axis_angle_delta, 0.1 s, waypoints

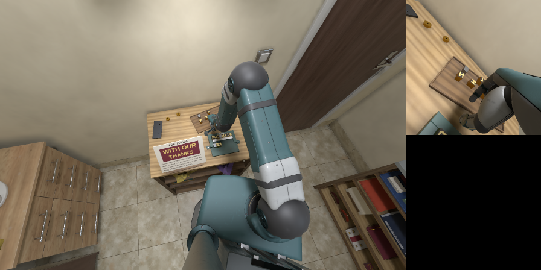R 497 254 73, 0 -3 -100, 86 51 -1, 16, tips 15 26 124, 15 68 126, 7 44 71. Base. Head 14 63. Camera 1 188 950, 44 11 -89, 24 -97 0

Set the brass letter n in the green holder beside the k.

position: 4.4 5.4 -0.9; rotation: -0.34 -0.35 0.87 14.8; gripper: 1.6; thumb: -0.1 0.0 0.0; index: 0.0 0.0 0.0; middle: -0.1 0.0 0.2
base: 0.0 0.0 0.0
head: -0.1 -0.1
